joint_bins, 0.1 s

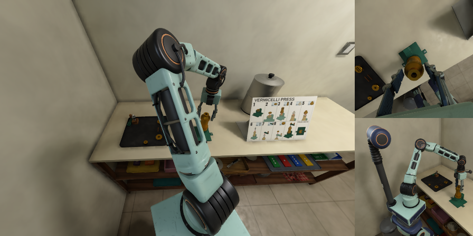R joints -16 40 -68 106 42 63 150, 418 -256 988, 1 -1 -100, -62 -79 0, 69. Torso joints 358. Base. Head -22 45. Camera -5 104 1497, 66 -27 -71, -38 -93 0

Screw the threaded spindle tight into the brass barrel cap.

128 127 127 128 127 129 128 127 128 128 128 128 128 128
